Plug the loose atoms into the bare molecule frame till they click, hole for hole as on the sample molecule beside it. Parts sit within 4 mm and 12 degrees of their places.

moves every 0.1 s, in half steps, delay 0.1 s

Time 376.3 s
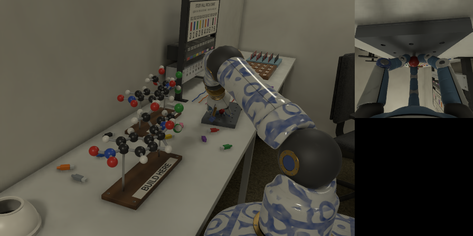C521 R555622589528569567433464565018t500483646i515509646m486508646e533549471

R497456495498496492500
R486444483493494487500
R472434470489490480500
R457432457488488474500t500510496i488492494m513493494
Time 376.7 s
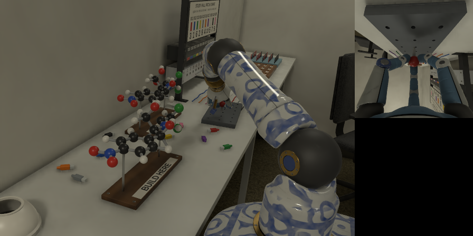C521 R554612587529569566429469563018t500483646i515509646m486508646e532543468

R444432446485486473500t500511495i486491493m514492492
R436438439485486471500t500512494i485490491m516491491
R431446436484486469500t500513494i484490491m517491491
R425454436484486469500e448484447
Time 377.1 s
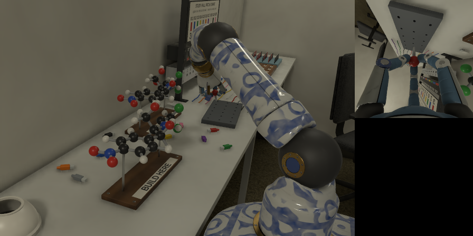C521 R543598575536569563418491557018t500483646i515509647m486508646e524533458

R422462434484486469500m516491491
R422470434484486469500
R422476434482486469500
R422482434482486469500
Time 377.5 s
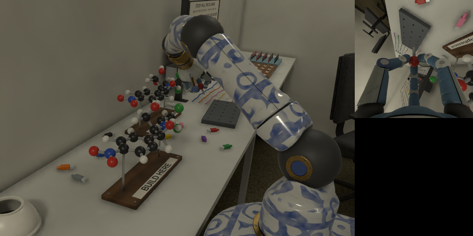C521 R527589561545567560413516547018t500483646i515509646m486509646e513530446

R422486432484488467500
R423492430484488467500
R423498430482488469500
R425502428482488469500
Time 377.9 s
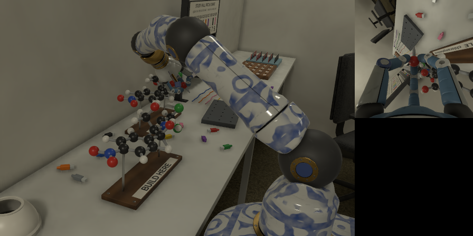C521 R510586546554562557416542534018t500483646i515509646m486509646e506531437

R427508427484490467500
R428514425484490467500
R432518424482492469500
R438522420482492469500
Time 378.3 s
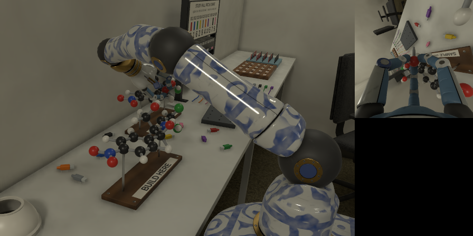C521 R494587530563556554426565519018t500483646i515509646m486509646e498536429

R443528417482494467500
R451532417482496467500
R460534421483496471500
R475532430486498475500
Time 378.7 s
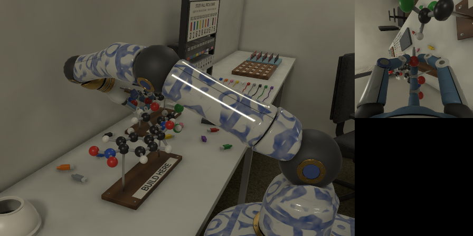C521 R481592512573546551443582506018t500483646i515509646m486509646e491545423

R489530439488500476500
R504522456489502482500
R513514470491502488500t500509496i488494494m511493494
R511506485494502493500
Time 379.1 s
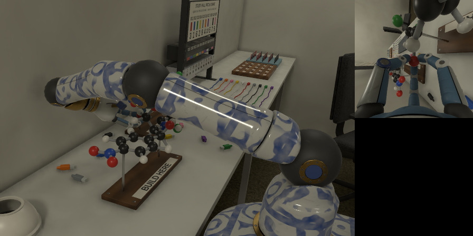C521 R479598499579538548458591497018t500483646i515509646m486509646e488550418

hold
R502502501
R502500501500500500500
hold
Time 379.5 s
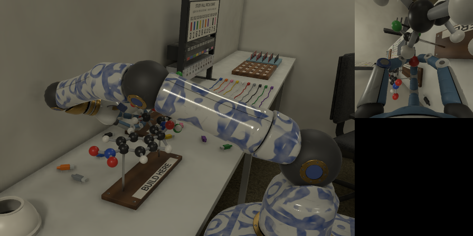C521 R480599497581537546461592495018t500483646i515509647m486508646e487550417

hold
R504500499
R510498498500502500500
R510498498
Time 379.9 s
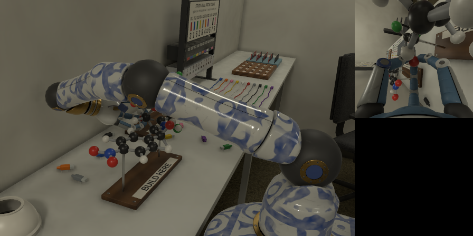C521 R481599497581537546461592495018t500483646i515509647m486508646e488550417

R506500501e498500492
R506500499
R508500498
R508498498i489492494m512494494
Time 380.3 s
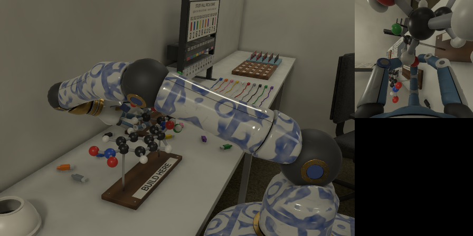C521 R482599496581537545461592495018t500483646i515509647m486508646e487549416

R506498499
hold
R502500500
hold
hold
